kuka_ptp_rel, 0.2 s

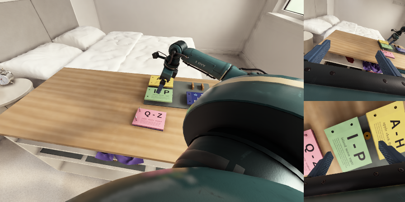R joints 5 72 2 100 -106 82 -21, 440 -483 101, 31 7 -95, 47 -88 9, 110. L joints 1 38 47 115 -67 82 -40, 390 371 311, 65 -76 -7, -76 -65 -1, 110. Torso joints 330. Base. Head -45 44. Camera 87 -58 501, 51 -51 -69, -71 -71 0

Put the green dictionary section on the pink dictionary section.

R: PTP_REL {A1 5.78, A2 -6.25, A3 -1.72, A4 -3.33, A5 -2.16, A6 5.27, A7 -5.10}
L: PTP_REL {A1 -0.11, A2 -0.16, A3 0.03, A4 0.00, A5 -0.02, A6 0.05, A7 -0.17}
SET_torso({t1 1.1})
